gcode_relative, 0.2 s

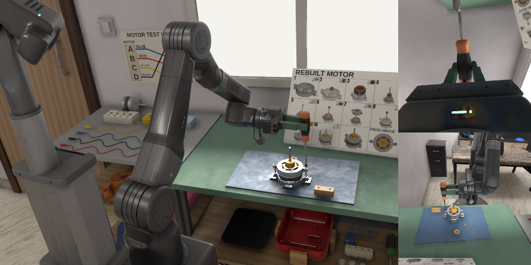R 559 -264 228, 8 -99 -5, 100 8 -1, 33. Base. Camera -550 -576 813, 75 48 -45, 48 -87 -13

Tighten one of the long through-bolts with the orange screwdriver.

G91 G1 X-0.1 Y0.7 Z-0.2 A0.0 B0.3 C-8.4 S22.8
